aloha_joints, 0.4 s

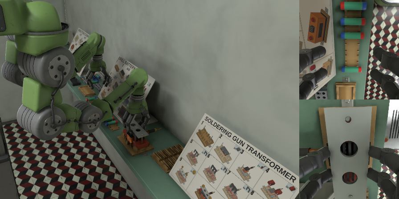R joints -23 -14 69 51 129 136 -28, 467 -33 97, -1 0 -100, -100 0 1, 47, tips 19 -31 146, 18 32 146, -18 32 146, -18 -31 146. L joints 25 -15 69 65 106 164 80, 442 369 154, 0 0 -100, -100 1 0, 66, tips 18 41 146, 18 -41 146, -18 -41 146, -18 41 147. Torso joints 741. Base. Camera -44 -915 787, 49 74 -47, 85 -52 6
[0.442, -0.268, 1.199, 1.133, 1.849, 2.856, 1.397, 0.52, 0.018, 0.041, 0.146, 0.018, -0.041, 0.146, -0.018, -0.041, 0.146, -0.018, 0.041, 0.147, -0.399, -0.243, 1.208, 0.890, 2.258, 2.372, -0.490, 0.37, 0.019, -0.031, 0.146, 0.018, 0.032, 0.146, -0.018, 0.032, 0.146, -0.018, -0.031, 0.146, 0.741, 0.000, 0.000, 0.000]

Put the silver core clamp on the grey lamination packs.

[0.442, -0.268, 1.199, 1.133, 1.849, 2.856, 1.397, 0.53, 0.018, 0.041, 0.146, 0.018, -0.041, 0.146, -0.018, -0.041, 0.146, -0.018, 0.041, 0.147, -0.399, -0.240, 1.193, 0.895, 2.268, 2.357, -0.479, 0.25, 0.019, 0.003, 0.132, 0.018, -0.015, 0.123, -0.018, -0.015, 0.123, -0.018, 0.015, 0.124, 0.741, 0.000, 0.000, 0.000]
